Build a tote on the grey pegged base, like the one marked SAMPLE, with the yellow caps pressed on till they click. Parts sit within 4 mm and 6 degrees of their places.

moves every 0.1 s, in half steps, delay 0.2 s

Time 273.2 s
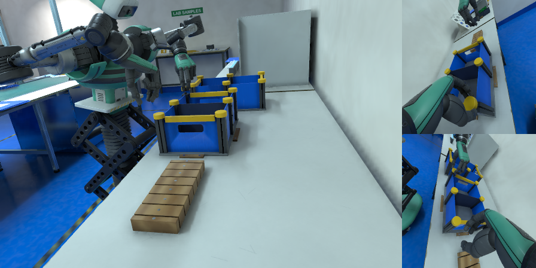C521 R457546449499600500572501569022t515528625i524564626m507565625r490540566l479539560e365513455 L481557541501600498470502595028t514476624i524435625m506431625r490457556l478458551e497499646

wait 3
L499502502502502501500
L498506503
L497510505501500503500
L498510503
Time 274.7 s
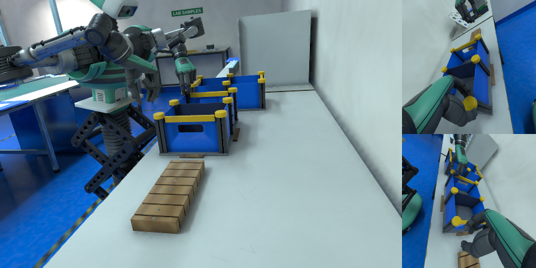C521 R457546449499600500572501569022t515528625i524564626m507565625r490540566l479539560e365513455 L481561542499600500470500596028t514476624i524435625m506431625r490457556l478458551e498501646

Lt502487497
Lt500494499i500502499m500503499
L499500502t500501500i500500499m500499500
Lt500502500i500499500
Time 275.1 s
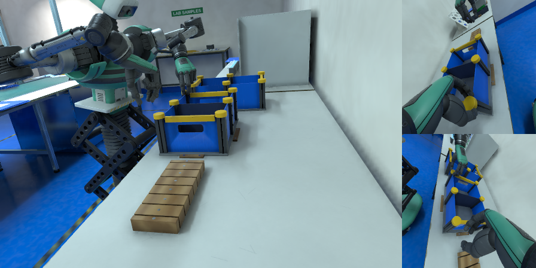C521 R457546449499600500572501569022t515528625i524564626m507565625r490540566l479539560e365513455 L481561542499600500470500596028t515476624i524435625m506431625r490457556l478458551e498501646

L500500500t500502500i500498500m500498500
Lt500502500i500497500m500498500
Lt500501500i500499500m500499500
L500492500t500506500i500492500m500494500r500501502l500501501
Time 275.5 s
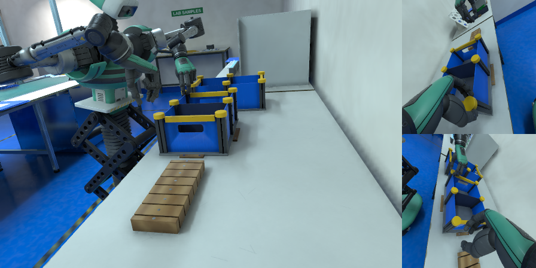C521 R457546449499600500572501569022t515528625i524564626m507565625r490540566l479539560e365513455 L481561542499600500470500595032t515479624i524433625m506429625r490457556l478458551e498501646

L500484500t500505500i500491501r500502504l501502505
L502474497498500499500m500495500r500501503l500501503
L503470490494500499500r500501506l501501505
L509476477489500498500l500501504e499490495
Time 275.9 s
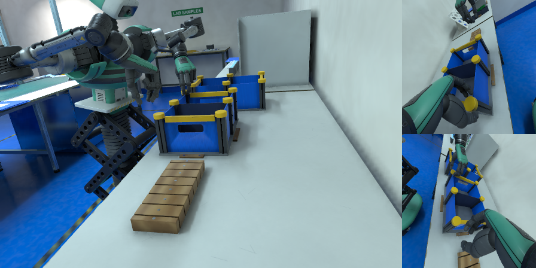C521 R457546449499600500572501569022t515528625i524564626m507565625r490540566l479539560e365513455 L481559542499600500470500595044t515483624i524425625m506424625r490459559l478460554e497500646

L515488467486500496500r500501505
L516500470486500496500l500501502
R500500500 L509512482r500500502l501500501
L504518493496500500500r500500501l501500501
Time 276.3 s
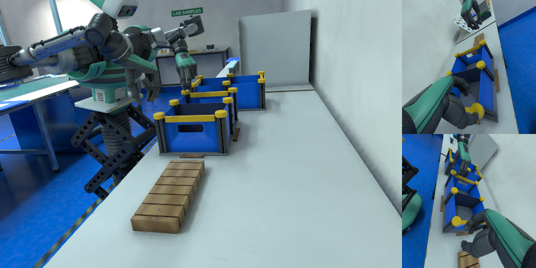C521 R457546449499600500572501569022t515528625i524564626m507565625r490540566l479539560e365513455 L483555536502600492471508595046t515484624i524423626m506423625r490460564l478461558e498500645

L501522498
L500526500t500499500
L500530500
L503530499t501499501
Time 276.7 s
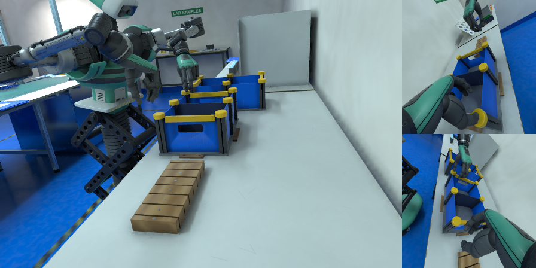C521 R457546449499600500572501569022t515528625i524564626m507565625r490540566l479539560e365513455 L484557535502599489471511595046t515485624i524423626m506423625r490460566l479461559e498501644

hold
hold
L503508502
L505486510t502498501
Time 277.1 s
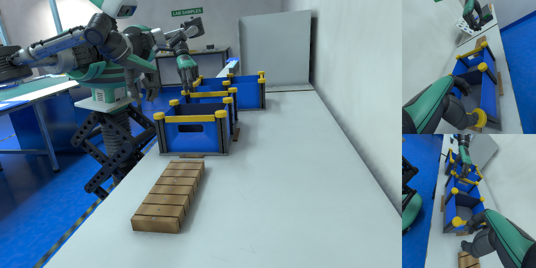C521 R457546449499600500572501569022t515528625i524564626m507565625r490540566l479539560e365513455 L484557535502600490471510595046t514484624i524423626m506423625r490460566l479461559e498501644

L512458535500500500500
L519434570502500501500t500502500i500497500m500497500
Re501498498 L527436607504500500500t499509500i500492500m500492500e452488611
L536450631506500501500t499513500i500488500m500488500
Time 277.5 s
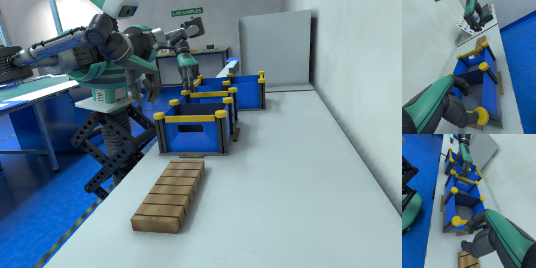C521 R457546449499600500572501569022t515528625i524564626m507565625r490540566l479539560e365513455 L485552539501600492471508595044t516483625i524423626m506423625r490460566l479461559e495499652

L541460639510500503500
L539466633510500503500
L529474604508502502500
L519480570506502501500
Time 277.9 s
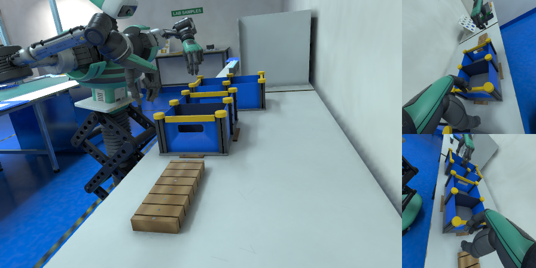C521 R457546449499600500572501569022t515528625i524564626m507565625r490540566l479539560e365513455 L492542565500600496470504595068t515494625i524412626m506411625r490460566l479461559e481504677

L509488536
hold
hold
hold
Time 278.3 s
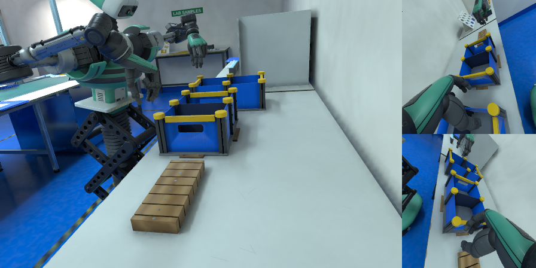C521 R457546449499600500572501569022t515528625i524564626m507565625r490540566l479539560e365513455 L495539578499600498471501596070t515496625i524411626m506411625r490460566l479461559e475507683

hold
hold
L500500500
hold
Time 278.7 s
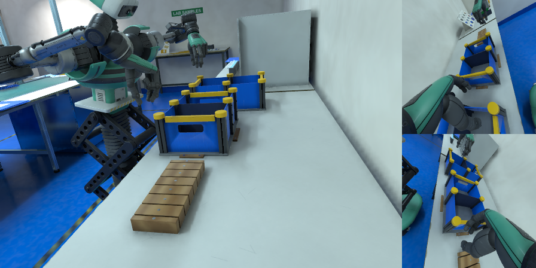C521 R457546449499600500572501569022t515528625i524564626m507565625r490540566l479539560e365513455 L495539578499600499471501596070t515496625i524411626m506411625r490460566l479461559e475506683

hold
hold
hold
hold
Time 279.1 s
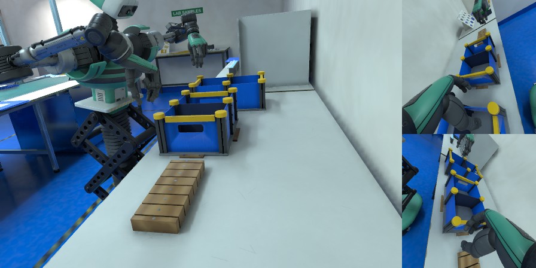C521 R457546449499600500572501569022t515528625i524564626m507565625r490540566l479539560e365513455 L495539578499600499471501596070t515496625i524411626m506411625r490460566l479461559e475506683

hold
hold
hold
hold
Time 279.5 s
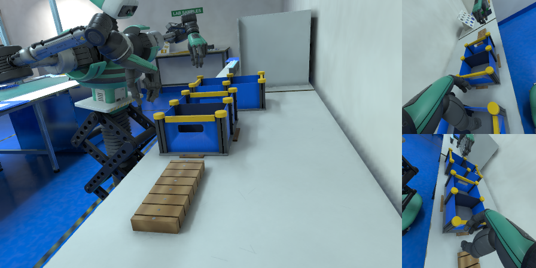C521 R457546449499600500572501569022t515528625i524564626m507565625r490540566l479539560e365513455 L495539578499600499471501596070t515496625i524411626m506411625r490460566l479461559e475506683

done
